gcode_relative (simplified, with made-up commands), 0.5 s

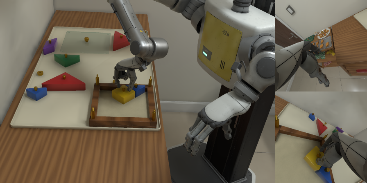R 477 -100 71, 1 -3 -100, 61 -80 3, 17, tips 15 27 134, 16 73 136, 7 46 73, -11 44 67. L 472 423 234, 0 0 -100, -100 0 0, 104, tips 9 10 133, 25 -112 135, 6 -113 135, -11 -113 131. Base. Camera 943 894 810, -39 -72 -57, -90 43 6

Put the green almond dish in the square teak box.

T1 G91 G1 X2.6 Y-6.5 Z24.2 A0.0 B0.0 C-0.3 S17.8
T1 M100 (middle) 0.1 1.1 4.0
T1 M100 (ring) 0.0 -0.3 2.3
